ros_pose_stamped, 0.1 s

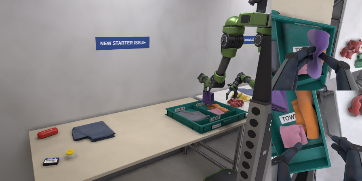R 343 -271 173, 15 0 -99, -15 -99 -2, 79, tips 0 -49 146, 12 47 147, -12 47 147. L 539 -154 195, 9 -33 -94, 0 -94 33, 4, tips 0 10 143, 12 -10 145, -12 -11 145. Base. Camera -830 1571 815, 83 -49 -28, -51 -86 0
right_pose: {position: {x: 0.3431, y: -0.2710, z: 0.1731}, orientation: {x: -0.994, y: 0.078, z: -0.077, w: 0.005}}
right_gripper: {position: 0.0790}
right_thumb: {thumb_x: 0.0000, thumb_y: -0.0488, thumb_z: 0.1456}
right_index: {index_x: 0.0115, index_y: 0.0474, index_z: 0.1468}
right_middle: {middle_x: -0.0115, middle_y: 0.0472, middle_z: 0.1466}
left_pose: {position: {x: 0.5386, y: -0.1542, z: 0.1955}, orientation: {x: 0.985, y: 0.006, z: 0.047, w: 0.166}}
left_gripper: {position: 0.0036}
left_thumb: {thumb_x: 0.0000, thumb_y: 0.0104, thumb_z: 0.1426}
left_index: {index_x: 0.0115, index_y: -0.0096, index_z: 0.1446}
left_middle: {middle_x: -0.0115, middle_y: -0.0109, middle_z: 0.1451}
base: {forward: 0.0000, left: 0.0000, turn_left: 0.000}

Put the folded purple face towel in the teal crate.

right_pose: {position: {x: 0.3431, y: -0.2713, z: 0.1730}, orientation: {x: -0.994, y: 0.078, z: -0.077, w: 0.005}}
right_gripper: {position: 0.0791}
right_thumb: {thumb_x: 0.0000, thumb_y: -0.0491, thumb_z: 0.1455}
right_index: {index_x: 0.0115, index_y: 0.0471, index_z: 0.1468}
right_middle: {middle_x: -0.0115, middle_y: 0.0473, middle_z: 0.1469}
left_pose: {position: {x: 0.5375, y: -0.1469, z: 0.1711}, orientation: {x: 0.974, y: 0.003, z: 0.033, w: 0.223}}
left_gripper: {position: 0.0000}
left_thumb: {thumb_x: 0.0000, thumb_y: -0.0041, thumb_z: 0.1355}
left_index: {index_x: 0.0115, index_y: 0.0009, index_z: 0.1404}
left_middle: {middle_x: -0.0115, middle_y: 0.0016, middle_z: 0.1400}
base: {forward: 0.0000, left: 0.0001, turn_left: 0.000}
